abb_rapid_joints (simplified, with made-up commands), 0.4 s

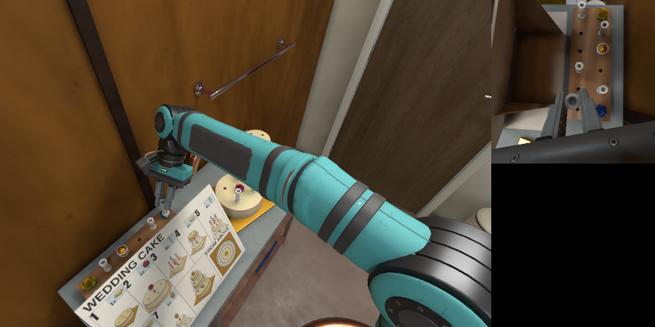R joints 12 12 92 27 86 59, 746 -42 189, -7 47 -88, 97 24 5, 18. Camera 372 173 763, 35 -59 -72, -83 -56 6
MoveAbsJ [11.9,12.2,92.2,26.7,86.4,59.4], v10, fine, tool0;
g_MoveTo 17.8;

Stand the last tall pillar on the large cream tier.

MoveAbsJ [21.8,12.9,92.1,26.4,87.5,57.8], v300, fine, tool0;
g_MoveTo 13.2;
